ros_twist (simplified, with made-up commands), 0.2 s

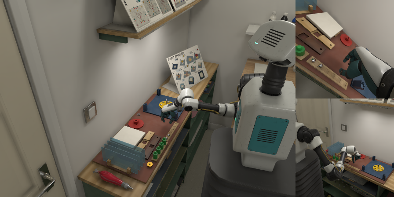R 407 -363 75, 1 0 -100, 100 -4 1, 13, tips 15 27 124, 15 67 125, 7 44 74, -10 40 66, -21 39 60. Base. Camera 192 762 970, 24 -81 -54, -96 -28 -1

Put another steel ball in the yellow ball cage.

twist: {linear: {x: -0.053, y: 0.139, z: 0.003}, angular: {x: 0.01, y: 0.02, z: 0.23}}
gripper: {position: 0.013}
thumb: {thumb_x: 0.000, thumb_y: 0.000, thumb_z: 0.000}
index: {index_x: 0.000, index_y: 0.000, index_z: 0.000}
middle: {middle_x: 0.000, middle_y: 0.000, middle_z: 0.000}
ring: {ring_x: 0.000, ring_y: 0.000, ring_z: 0.000}
little: {little_x: 0.000, little_y: 0.000, little_z: 0.000}
cmd_vel: {linear: {x: 0.000, y: 0.000}, angular: {z: 0.00}}
